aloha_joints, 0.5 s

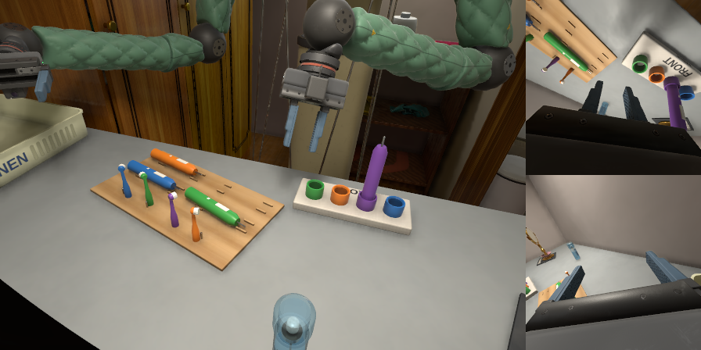R joints 13 3 6 89 78 -65 107, 839 -161 216, 55 83 -14, 83 -55 0, 110. L joints -10 25 -20 128 1 -86 62, 536 228 133, 46 9 -88, -50 85 -17, 37. Torso joints 945. Camera 1000 456 419, -68 -45 -58, -57 82 3
[-0.181, 0.430, -0.356, 2.236, 0.010, -1.508, 1.089, 0.34, 0.225, 0.060, 0.105, 1.560, 1.354, -1.143, 1.871, 1.00, 0.945]

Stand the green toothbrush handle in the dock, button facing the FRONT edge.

[-0.037, 0.276, -0.236, 2.082, 0.270, -1.639, 1.165, 0.34, 0.223, 0.061, 0.106, 1.563, 1.354, -1.144, 1.872, 1.00, 0.945]
